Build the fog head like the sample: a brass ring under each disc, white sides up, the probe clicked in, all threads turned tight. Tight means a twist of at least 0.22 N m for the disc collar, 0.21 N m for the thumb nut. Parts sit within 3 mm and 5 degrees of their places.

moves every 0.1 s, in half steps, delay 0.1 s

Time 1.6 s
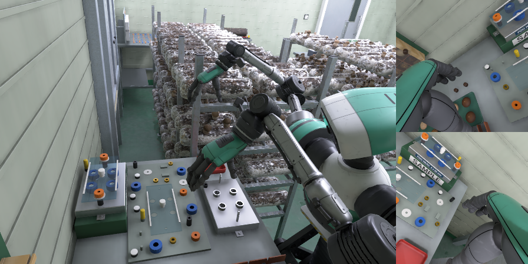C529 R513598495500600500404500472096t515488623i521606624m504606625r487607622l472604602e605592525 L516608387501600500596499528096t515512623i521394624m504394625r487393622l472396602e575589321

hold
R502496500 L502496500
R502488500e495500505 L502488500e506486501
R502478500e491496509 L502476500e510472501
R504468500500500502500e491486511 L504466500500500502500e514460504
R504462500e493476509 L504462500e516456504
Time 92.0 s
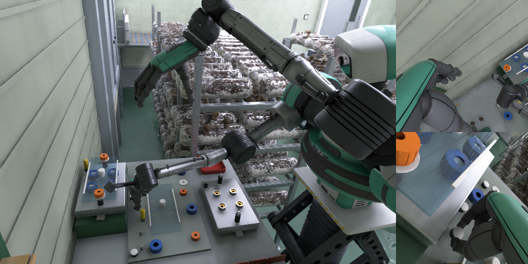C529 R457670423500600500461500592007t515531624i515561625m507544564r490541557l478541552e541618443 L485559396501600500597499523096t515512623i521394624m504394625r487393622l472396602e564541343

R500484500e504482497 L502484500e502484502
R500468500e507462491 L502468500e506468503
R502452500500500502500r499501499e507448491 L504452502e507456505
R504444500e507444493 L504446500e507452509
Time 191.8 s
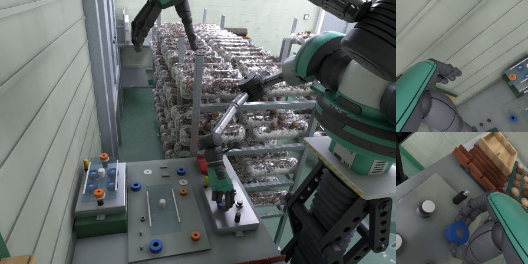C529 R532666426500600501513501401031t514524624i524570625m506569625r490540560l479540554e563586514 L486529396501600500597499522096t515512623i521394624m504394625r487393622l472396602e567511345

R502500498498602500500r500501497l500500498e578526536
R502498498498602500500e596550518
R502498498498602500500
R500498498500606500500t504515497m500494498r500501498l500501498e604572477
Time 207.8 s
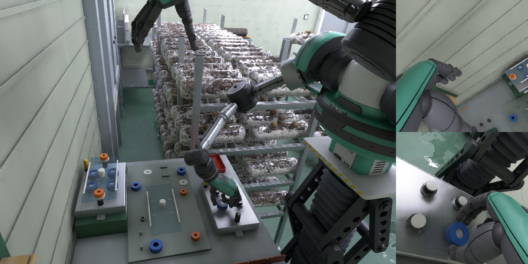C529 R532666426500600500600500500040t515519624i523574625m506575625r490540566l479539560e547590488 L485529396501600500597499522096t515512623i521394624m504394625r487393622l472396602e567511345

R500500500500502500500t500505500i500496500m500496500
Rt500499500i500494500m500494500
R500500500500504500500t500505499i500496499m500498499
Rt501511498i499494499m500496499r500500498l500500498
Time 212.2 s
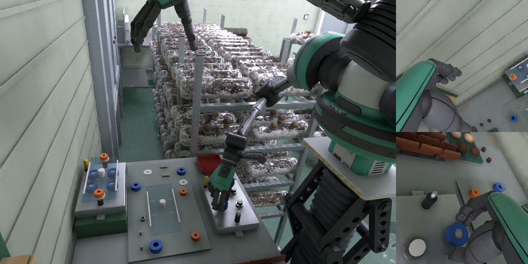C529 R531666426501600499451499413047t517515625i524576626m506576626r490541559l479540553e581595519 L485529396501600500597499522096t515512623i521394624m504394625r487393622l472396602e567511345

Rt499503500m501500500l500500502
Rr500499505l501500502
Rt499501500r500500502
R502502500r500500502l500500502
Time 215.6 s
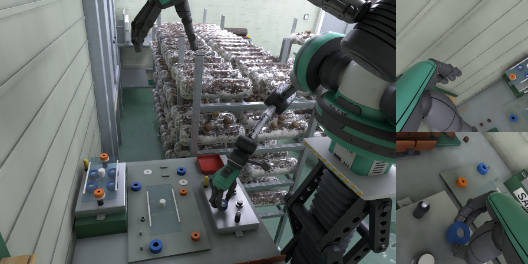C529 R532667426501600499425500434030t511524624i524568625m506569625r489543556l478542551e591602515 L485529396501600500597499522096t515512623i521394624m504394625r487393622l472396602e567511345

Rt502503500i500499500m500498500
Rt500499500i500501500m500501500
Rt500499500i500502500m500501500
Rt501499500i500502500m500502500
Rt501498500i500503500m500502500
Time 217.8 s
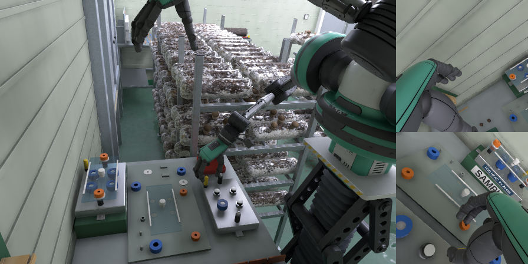C529 R516652448500600499407500464047t515516624i524577625m506578625r490540566l478539560e592593524 L485529396501600500597499522096t515512623i521394624m504394625r487393622l472396602e567511345

R435524585502530500500
R437532585500530500500
R437538583500530500500
R442542577502528500500
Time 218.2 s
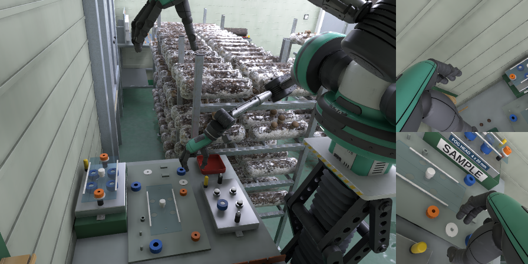C529 R503657466501600499401501485047t515516624i524577625m506578625r490540566l478539560e591593523 L485529396501600500597499522096t515512623i521394624m504394625r487393622l472396602e567511345

R452540564502524502500
R464538550502520502500
R476536531502516500500
R488528517502510500500
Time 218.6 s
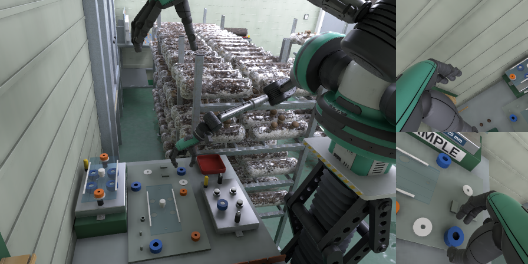C529 R493667479501600500400501503047t515516624i524577625m506578625r490540566l478539560e590597519 L485529396501600500597499522096t515512623i521394624m504394625r487393622l472396602e567511345

R495514507
hold
hold
hold
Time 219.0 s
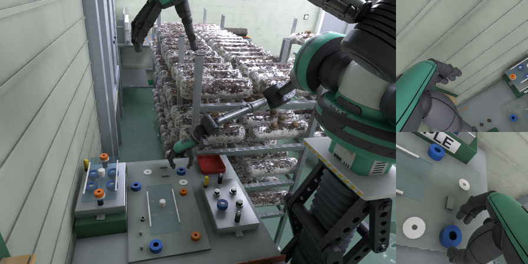C529 R492669480500600500400500504047t515516624i524577625m506578625r490540566l478539560e589598518 L485529396501600500597499522096t515512623i521394624m504394625r487393622l472396602e567511345

hold
hold
hold
R500498498
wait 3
R500512500
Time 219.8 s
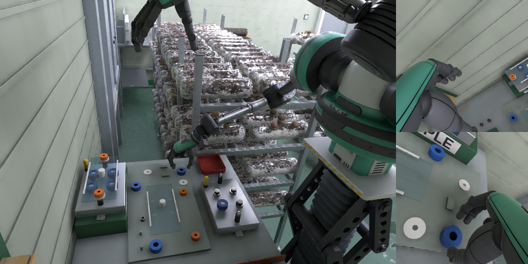C529 R492669480500600500400500504047t515516624i524577625m506578625r490540566l478539560e589598518 L485529396501600500597499522096t515512623i521394624m504394625r487393622l472396602e567511345

R500524500498500500500
R502526500
R500520500
R500512500
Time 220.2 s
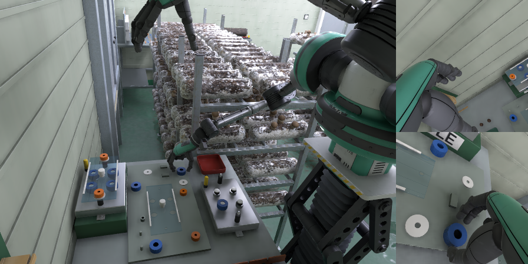C529 R493673480501600500400501504047t515516624i524577625m506578625r490540566l478539560e590600517 L485529396501600500597499522096t515512623i521394624m504394625r487393622l472396602e567511345

R500504500500500502500
Re498496504
hold
hold
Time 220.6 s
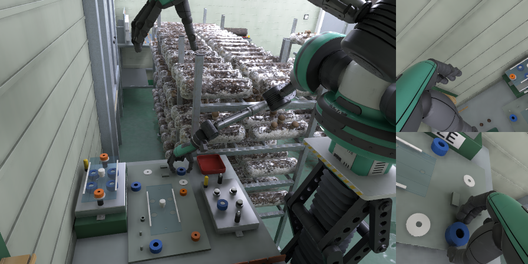C529 R493674480500600499400500504047t515516624i524577625m506578625r490540566l478539560e589600517 L485529396501600500597499522096t515512623i521394624m504394625r487393622l472396602e567511345

Rt500502500i499498500m500497500
Rt500505500i499496500m500495500
Ri500496500m500495500
Rt500504500i500496500m500495500
Rt500503500i500496500m500495500
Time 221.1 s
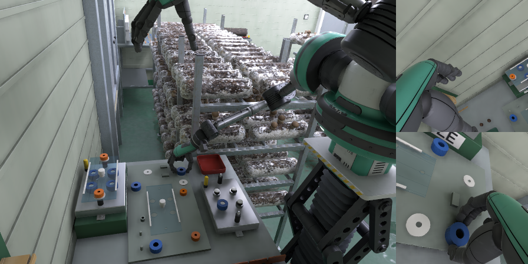C529 R492674480500600499400500504037t515520624i524573625m506572625r490540566l478539560e589600517 L485529396501600500597499522096t515512623i521394624m504394625r487393622l472396602e567511345

Rt500503500i500496500m500495500
Rt500500501i500496500m500499500
Rt500499500i500496500
hold
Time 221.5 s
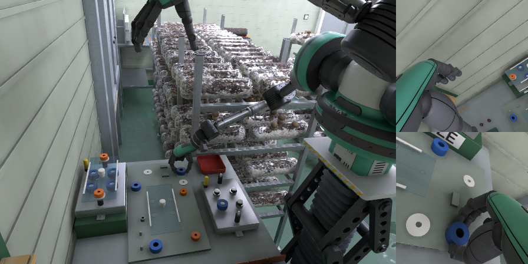C529 R492674480500600499400500504034t515520625i524569625m506570626r490540566l478539560e589600517 L485529396501600500597499522096t515512623i521394624m504394625r487393622l472396602e567511345

Rt500505499i499500500m500498499
Rt501511499i500499500m500495499r500501498l500500498
Rt501509499m500496499r500500497l501500497
Ri500497499
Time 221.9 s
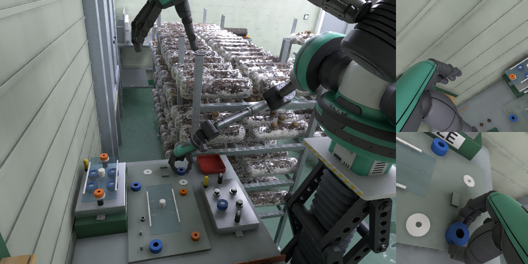C529 R492674480500600499400500504032t515522624i524569625m506569625r490540565l478539559e589600517 L485529396501600500597499522096t515512623i521394624m504394625r487393622l472396602e567511345

R500490500500498500500t500508498i499496499m500495498r500500497l501501497
R502480498t500510498i499495499m500494498r500500497
R507462493500496500500l501500498
R516448484500494500500i500496499r500500497l500500498
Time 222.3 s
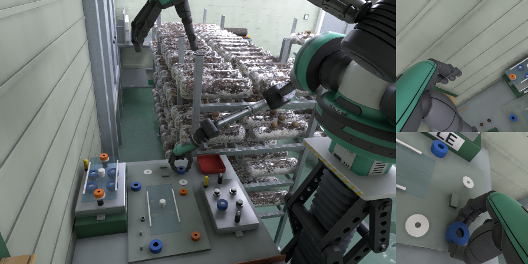C529 R493670480500600499400500503032t515522624i523568625m507569625r490540561l479540555e590598519 L485529396501600500597499522096t515512623i521394624m504394625r487393622l472396602e567511345

R534438468500490500500l500500498
R551436450500488498500t500511498r500501497l500500498
R565442434500488498500t500512498i499495499m499493498l500501498
R572450424500488500500t501514497i499494499r500501498
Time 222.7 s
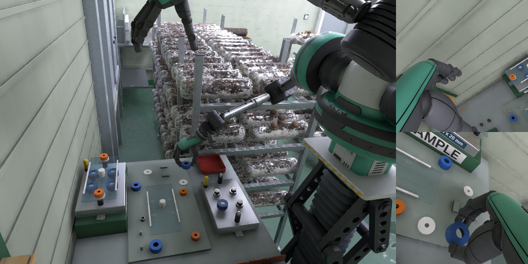C529 R500658472500600500400500496031t515522624i524568625m507569625r490540558l479540553e593593524 L485529396501600500597499522096t515512623i521394624m504394625r487393622l472396602e567511345

R579462419500488500500m500492498
R581470417500486498500r500501499l500501499
R581484415500486498500e514518488
R577498419500486498500e515526480
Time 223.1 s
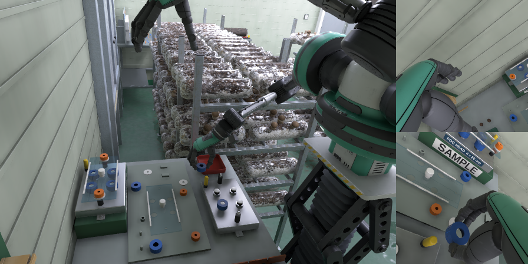C529 R519651453500600500401500486031t515523624i524568625m507569625r490542557l478542551e597595523 L485529396501600500597499522096t515512623i521394624m504394625r487393622l472396602e567511345

R561520433500488500500r500501499e517528476
R542538455500490500500e517524478
R521546476e512516485
R507542493498496498500e505510493
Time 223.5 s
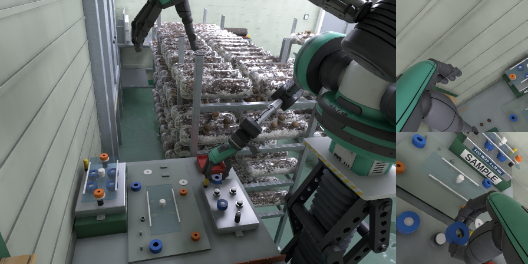C529 R528657443500600501402500479031t515523624i524568625m507569625r490542556l478542551e600600518 L486529396501600500597499522096t515512623i521394624m504394625r487393622l472396602e567511345

R500526500
R500510502500498500500
hold
hold
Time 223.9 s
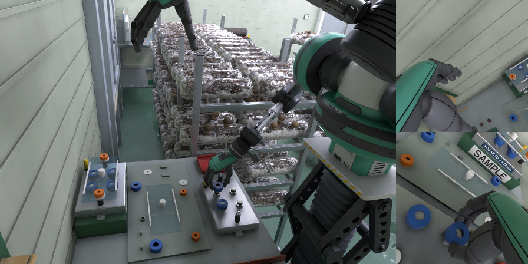C529 R528661443500600500403500478031t515523624i524568625m507569625r490542556l478542551e600601518 L485529396501600500597499522096t515512623i521394624m504394625r487393622l472396602e567511345

hold
R498502498
R498508498
R498510500
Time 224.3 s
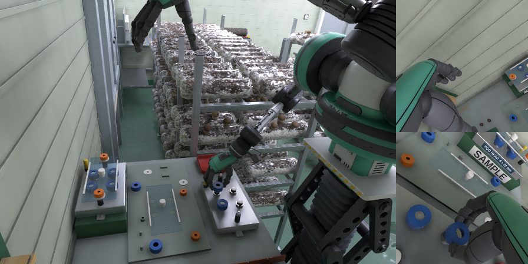C529 R528662442500600500403500478031t515523624i524568625m507569625r490542556l478542551e600601518 L485529396501600500597499522096t515512623i521394624m504394625r487393622l472396602e567511345

R500510500
R500510500
R500510500
R500510500
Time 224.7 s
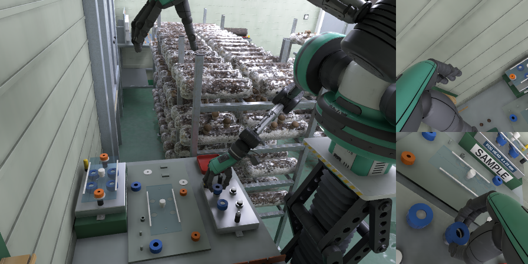C529 R528664442500600500402500478031t515523624i524568625m507569625r490542556l478542551e601602517 L485529396501600500597499522096t515512623i521394624m504394625r487393622l472396602e567511345

R500510500
R500508500
R500504500
R500502500
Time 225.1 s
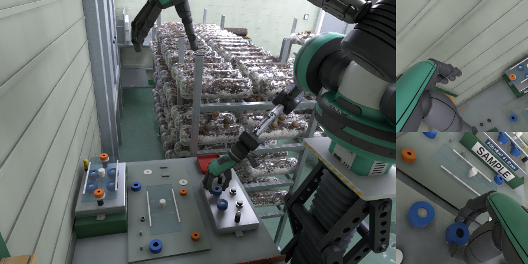C529 R528665442500600500403500478031t515522624i524568625m507569625r490542556l478542551e601602516 L485529396501600500597499522096t515512623i521394624m504394625r487393622l472396602e567511345

R500504500
R500504500
R500500500
hold
hold
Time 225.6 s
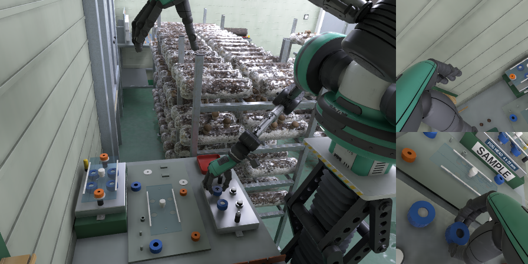C529 R528666442500600500403500478031t515522624i524568625m507568625r490542556l478542551e601602516 L485529396501600500597499522096t515512623i521394624m504394625r487393622l472396602e567511345

hold
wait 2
R500500500500494500500t501513497m499493497
R500500498500458500500t500506499i500497499m500497499
R502502496500418500500t499500500i500501500m501500500
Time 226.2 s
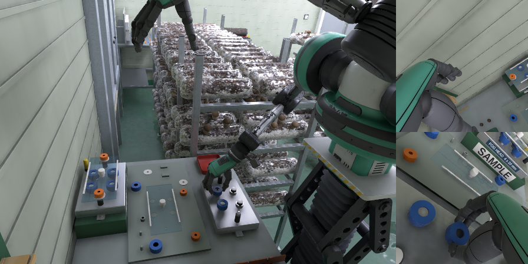C529 R528666442500600501406500467031t516522624i524568625m506568625r490542556l478542551e599600519 L486529396501600500597499522096t515512623i521394624m504394625r487393622l472396602e567511345

R502500498500404500500t500499500m501501500
R502500502500406500500t499498500i500502500m500502500
R502500502498412500500t499498500i500503500m500502500
R500498500498418500500t499497500i500504500m500503500e429448503
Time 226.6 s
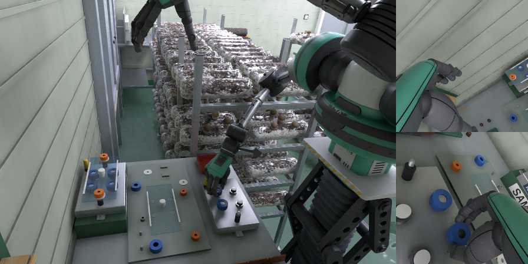C529 R528666442500600501447501415036t516520624i524570625m507571625r490542556l478542551e582583527 L485529396501600500597499522096t515512623i521394624m504394625r487393622l472396602e567511345

R500498500498420500500m500503500e436464492
R500498500500418500500t500499500i500503500m500503500r500500503l501498502
R500498500500414500500r500499504l501497503
R502500496498406498500t500501500r500498507l500498505
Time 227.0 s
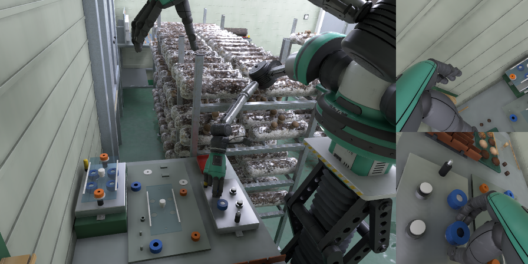C529 R528666443499600501510501401042t515518624i524574625m507575626r490542559l479539553e571580524 L485529396501600500597499522096t515512623i521394624m504394625r487393622l472396602e567511345

R500498498498398500500l500499504
R500498498498394500500r500500504e445530441
R500498498500392500500r500500502l501500502
R500498498502392500500r500500502
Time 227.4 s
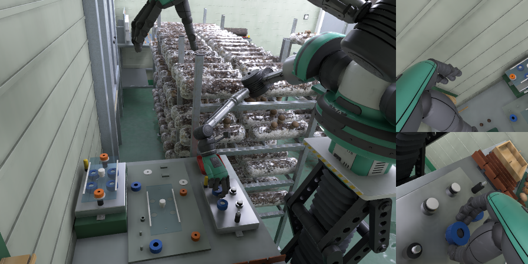C529 R528666442499600499569500427041t515519624i524574625m507575626r490541564l479539557e561586513 L485529396501600500597499522096t515512623i521394624m504394625r487393622l472396602e567511345

R502500500502392500500l500500502
R502500500502392500500r500500502l500500502
R500498500502392502500
R500498500502414502500
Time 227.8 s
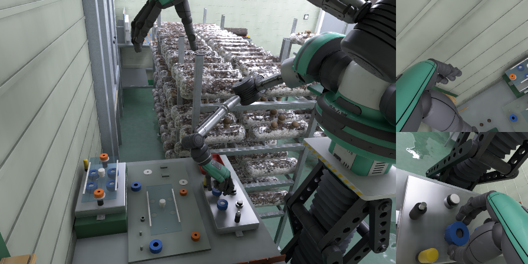C529 R528665442500600498600500496041t515519624i524574625m507575626r490540566l479539559e552589500 L485529396501600500597499522096t515512623i521394624m504394625r487393622l472396602e567511345

R500500500504456500500
hold
R500500502502498500500
hold
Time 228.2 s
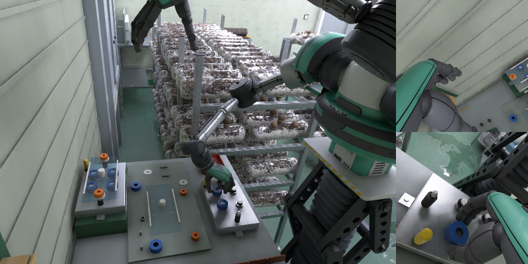C529 R528665442500600500599500515041t515519624i524574625m507575626r490541566l479539559e550589496 L485529396501600500597499522096t515512623i521394624m504394625r487393622l472396602e567511345

hold
R500498500500502500500t500505500i500495500m500494500
hold
R502500500500502500500t500505500i500495500m500494500
R502500500500504500500t499500500i500495500m500495500
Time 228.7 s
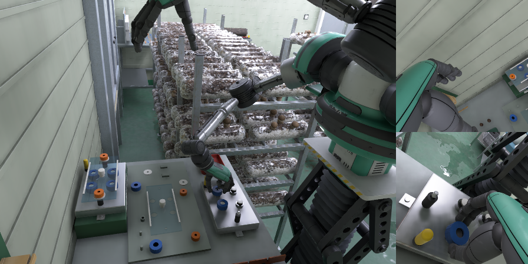C529 R528665442500600500599500515034t515522625i524571625m507570626r490541566l479539559e550589497 L485529396501600500597499522096t515512623i521394624m504394625r487393622l472396602e567511345

Rt500503499i500499500m499498499
R500500500500510500500t500510498i499498499m499497498r500500498l500501499e499494506
R500500500500548500500t501516497i499496499m499495498r500500497l501500497e511494526
R500500498500588500500t502516497i499494499m500494498
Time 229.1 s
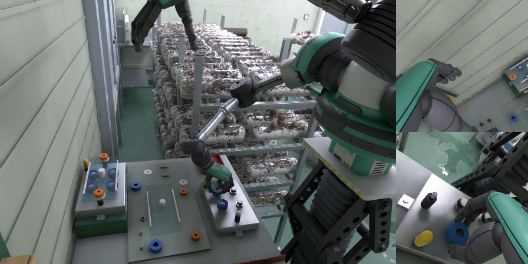C529 R528665442500600500600500500031t514523624i524569625m506568625r490541565l479539558e551589499 L485529396501600500597499522096t515512623i521394624m504394625r487393622l472396602e567511345

R502500498500610500500r500500497l501501497
R502500500498616498500i499493498m500493498r500500497l501500497
R502500500498616498500m500494498l500500498
R502500500500616500500r499500497l500500498
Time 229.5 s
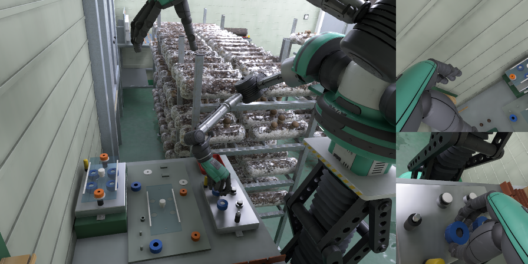C529 R528666442500600500569500428031t514523624i524569625m506568625r491540561l479539555e561587513 L485529396501600500597499522096t515512623i521394624m504394625r487393622l472396602e567511345

R502500500500616500500e556462569
R502500500498614500500r500500497l500501498
R502500500498600500500
R502500500498586500500
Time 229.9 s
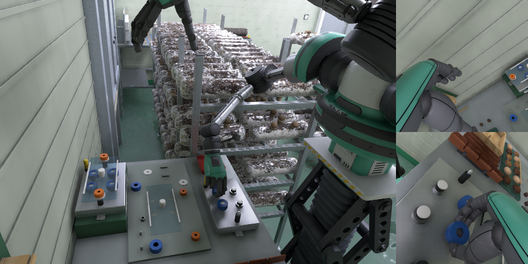C529 R528666442500600501498501400031t514523624i524569625m506568625r490540558l479540553e572580525 L485529396501600500597499522096t515512623i521394624m504394625r487393622l472396602e567511345

R502500498498578500500t503515497r500501498l500501499e542500521
R502500498498578500500e559528511
R502500498500578500500e570546503
R502500498500582500500r499501499l500501499
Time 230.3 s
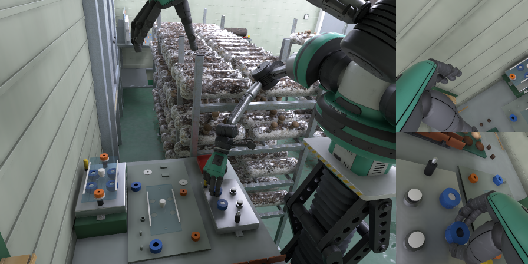C529 R528666443501600500445501416031t514523624i524569625m506568625r490541557l478541552e582583528 L485529396501600500597499522096t515512623i521394624m504394625r487393622l472396602e567511345

R500500496500596500500
R500498498502610500500
R500498500502618502500
R500498502502608502500t505515497r500501500
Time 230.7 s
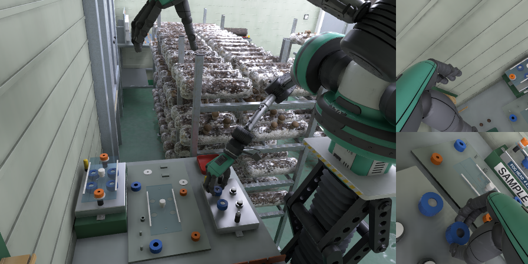C529 R528666442501600499403501475031t514523624i524569625m506568625r490542556l478542551e600602517 L485529397501600500597499522096t515512623i521394624m504394625r487393622l472396602e567511345

R500496502502568500500
R498498500502526500500
R498498500
hold
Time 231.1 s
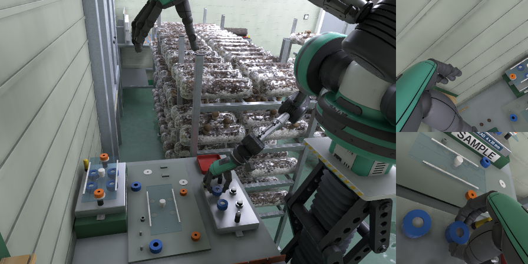C529 R528666443501600500400501505031t515523625i524569625m506568625r490543556l478542551e606609508 L485529396501600500597499522096t515512623i521394624m504394625r487393622l472396602e567511345

R498498500500490500500t502511498i499495499m500496499
R498498498502450500500t500503500i500498500m500499500
R500498496502408502500t499499500i500501500m500501500e434420591
R503500494500386502500t499499500i500501500m500502500
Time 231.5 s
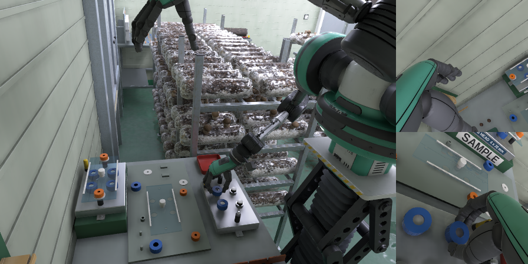C529 R528666442500600501404500472033t515522625i524570625m506569625r490543556l478542551e600601518 L486529396501600500597499522096t515512623i521394624m504394625r487393622l472396602e567511345

R502500498498386500500t500499500i500502500m500502500
R502500502498400500500t500498500i500503500m500502500
R500498502498414500500t500496500i500504500m500503500
R500500500500420500500i500502500e429450501
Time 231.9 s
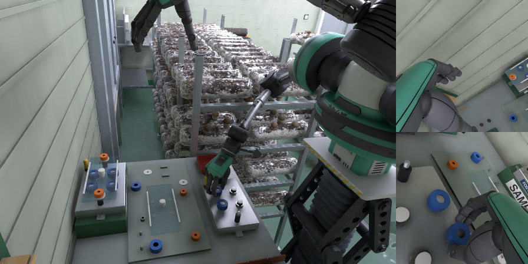C529 R528666442500600501442500419037t516520625i524572625m506572625r490543556l478542551e581583528 L485529396501600500597499522096t515512623i521394624m504394625r487393622l472396602e567511345

R500500502500420500500t500498500i500501500m500502500r500498503l500499501e437466490
R500500502500420500500t500500499r500498506l501498505
R500500498498414498500i500501500m500501500r500498506l500498504
R502500496498400498500t499501500r500500503l501498506
